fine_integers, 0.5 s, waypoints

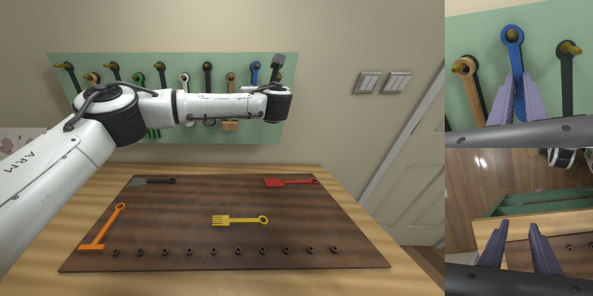R 350 -330 181, 0 -1 -100, -1 100 -1, 34. L 748 72 416, 97 26 1, 26 -97 0, 15. Base. Head 16 29. Camera 157 25 487, 84 24 -48, 27 -96 0
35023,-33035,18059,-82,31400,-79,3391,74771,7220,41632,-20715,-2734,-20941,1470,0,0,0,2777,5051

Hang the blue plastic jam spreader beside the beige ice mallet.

35019,-33034,18066,-82,31402,-74,3391,75470,7350,41258,-20720,-2702,-20978,3370,-3,4,-3,2774,5051
